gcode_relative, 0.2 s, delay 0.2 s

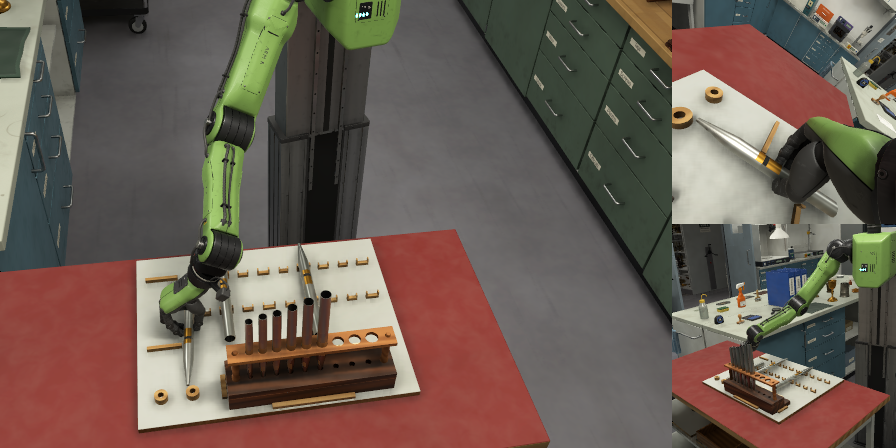R 446 -525 931, 4 13 -99, -28 -95 -14, 16, tips 15 29 124, 23 60 126, 6 60 125, -10 36 63. Base. Camera 1439 -703 2167, -65 33 -68, 40 92 6

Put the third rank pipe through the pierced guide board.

G91 G1 X-0.1 Y-0.1 Z14.7 A-0.9 B0.7 C0.0 S0.7
